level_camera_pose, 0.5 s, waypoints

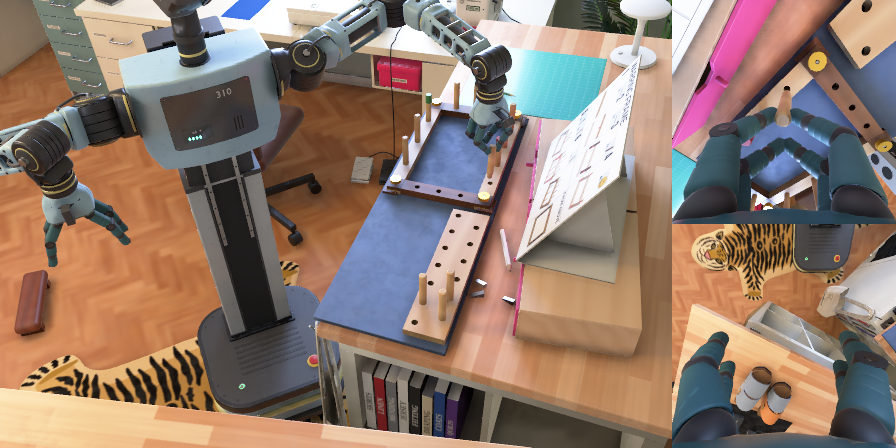R -533 831 872, 0 100 0, 94 0 34, 112, tips 19 -66 131, 19 66 131, -19 66 131, -19 -66 131. L 278 992 1294, 4 100 1, -92 4 -38, 8, tips 18 11 129, 19 -13 131, -19 -4 127, -19 5 127. Base. Camera 2049, -6 69 73, 100 9 0
R367708468500600500594500534112t500500500i500500500m500500500r500500500 L570748573504600501408504462008t500500500i500500500m500500500r500500500 B500500500

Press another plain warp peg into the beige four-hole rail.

L570751573504600501408505462000t500474485i500544463m500533472r500467474
